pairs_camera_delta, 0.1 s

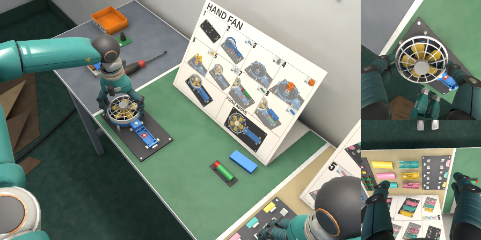R 203 244 559, 5 61 79, -65 -58 49, 126, tips 0 -75 146, 12 74 147, -12 74 147. L -175 -37 1015, 5 61 79, 98 13 -16, 94, tips 0 58 145, 12 -54 146, -12 -53 146. Base. Camera 814, -5 -62 -79

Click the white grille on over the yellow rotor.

R: position x=+0 y=-2 z=+2 rotation rx=-0.1 ry=+0.0 rz=+0.0 | L: position x=+0 y=+9 z=+11 rotation rx=-0.5 ry=-0.1 rz=+0.2 grip=-14 thumb thumb_x=+0 thumb_y=-41 thumb_z=-4 index index_x=+0 index_y=+31 index_z=-2 middle middle_x=+0 middle_y=+33 middle_z=-3 | base forward=+0 left=+0 turn_left=+0.0
